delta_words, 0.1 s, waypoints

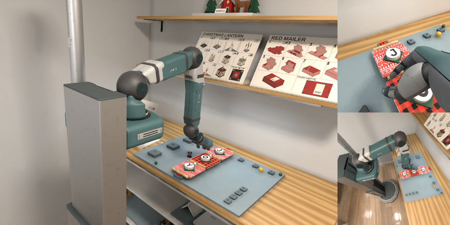R 224 618 1311, -12 74 67, 99 16 -1, 11, tips 15 28 124, 15 65 125, 7 43 73. Base. Camera 1582, 2 30 95, 100 -5 0

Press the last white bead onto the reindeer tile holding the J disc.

R left 77 up 2 away 53 tipnear 1 ccw 11 tipright 1 close 1t500500500i500500500m500501501 B500500500
